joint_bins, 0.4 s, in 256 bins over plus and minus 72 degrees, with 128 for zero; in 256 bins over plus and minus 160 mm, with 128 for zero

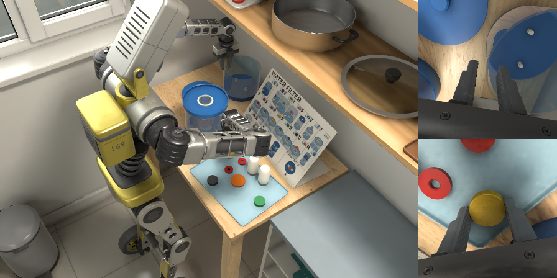R joints 70 14 -111 82 -108 63 16, 402 -34 774, 0 0 -100, -87 50 0, 43. L joints 85 25 -103 38 99 -77 -84, 605 290 930, 0 0 -100, 99 -11 0, 25. Torso joints 475. Base. Camera -286 -911 2134, 36 55 -75, 83 -56 0

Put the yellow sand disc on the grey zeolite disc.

138 134 132 140 134 136 129 77 128 128 128 128 128 128 128 57 128 128 128 128
